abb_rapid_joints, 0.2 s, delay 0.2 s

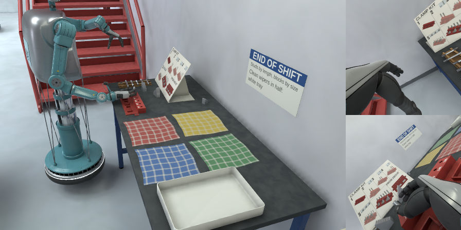R joints -20 -1 21 91 -27 25 123, 393 -350 70, 88 47 -1, 47 -88 -2, 22, tips 15 29 124, 22 66 126, 4 65 125. L joints 70 31 -69 118 38 -97 73, 473 98 249, 0 0 -100, -100 0 0, 96, tips 15 12 123, 21 -106 124, 4 -106 125. Torso joints 395. Base. Camera -324 -1927 834, 49 72 -49, 84 -55 2
T_ROB_R: MoveAbsJ [-20.3,-0.6,21.4,90.9,-26.9,24.7,123.2], vmax, fine, tool0;
T_ROB_R: g_MoveTo 21.6;
T_ROB_R: Set_thumb [15.2,28.7,124.4];
T_ROB_R: Set_index [21.7,65.7,125.8];
T_ROB_R: Set_middle [3.7,64.8,124.9];
T_ROB_L: MoveAbsJ [69.8,31.3,-68.8,117.6,38.4,-97.2,72.6], vmax, fine, tool0;
T_ROB_L: g_MoveTo 96.0;
T_ROB_L: Set_thumb [15.2,12.0,123.1];
T_ROB_L: Set_index [21.2,-105.7,124.2];
T_ROB_L: Set_middle [4.1,-106.2,125.3];
Set_torso [395.1];
Set_base [0.0,0.0,0.0];

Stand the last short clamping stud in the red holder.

T_ROB_R: MoveAbsJ [-27.1,6.0,17.1,104.3,-28.7,12.9,125.7], vmax, fine, tool0;
T_ROB_R: g_MoveTo 22.0;
T_ROB_R: Set_thumb [15.1,28.8,124.4];
T_ROB_R: Set_index [21.7,65.8,125.8];
T_ROB_R: Set_middle [3.7,64.9,124.9];
